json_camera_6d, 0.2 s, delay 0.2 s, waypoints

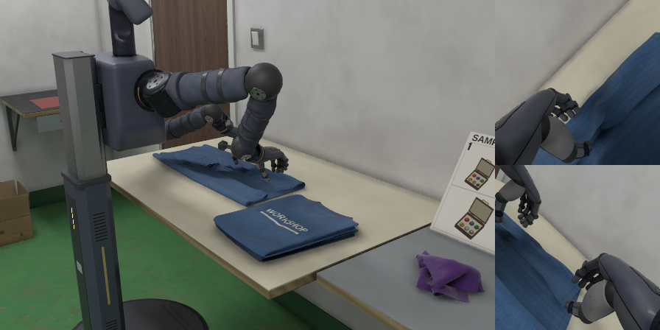R 80 27 1823, 26 76 60, 53 -63 56, 27, tips 15 26 124, 21 68 125, 4 68 125, -12 69 121, -28 71 109. L -11 -21 2039, 7 94 34, -90 20 -39, 50, tips 15 -15 124, 21 -79 125, 4 -79 125, -12 -80 122, -28 -82 109. Base. Camera 1489, -2 -95 -32
{"right": {"position": [0.080, 0.027, 1.823], "rotation": [-0.806, -0.176, 0.566, 0.534, -0.630, 0.564], "gripper": 0.027, "thumb": [0.015, 0.026, 0.124], "index": [0.021, 0.068, 0.125], "middle": [0.004, 0.068, 0.125], "ring": [-0.012, 0.069, 0.121], "little": [-0.028, 0.071, 0.109]}, "left": {"position": [-0.011, -0.021, 2.039], "rotation": [0.433, 0.280, -0.857, -0.899, 0.204, -0.387], "gripper": 0.050, "thumb": [0.015, -0.015, 0.124], "index": [0.021, -0.079, 0.125], "middle": [0.004, -0.079, 0.125], "ring": [-0.012, -0.080, 0.122], "little": [-0.028, -0.082, 0.109]}, "base": [0.000, 0.000, 0.000]}

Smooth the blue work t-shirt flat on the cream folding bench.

{"right": {"position": [0.080, 0.027, 1.823], "rotation": [-0.812, -0.172, 0.558, 0.526, -0.632, 0.569], "gripper": 0.027, "thumb": [0.015, 0.025, 0.124], "index": [0.021, 0.068, 0.125], "middle": [0.004, 0.068, 0.125], "ring": [-0.012, 0.069, 0.121], "little": [-0.028, 0.071, 0.109]}, "left": {"position": [-0.026, -0.015, 2.050], "rotation": [0.427, 0.283, -0.859, -0.903, 0.187, -0.387], "gripper": 0.049, "thumb": [0.015, -0.015, 0.124], "index": [0.021, -0.079, 0.125], "middle": [0.004, -0.080, 0.125], "ring": [-0.012, -0.080, 0.122], "little": [-0.028, -0.082, 0.109]}, "base": [0.000, 0.000, 0.001]}
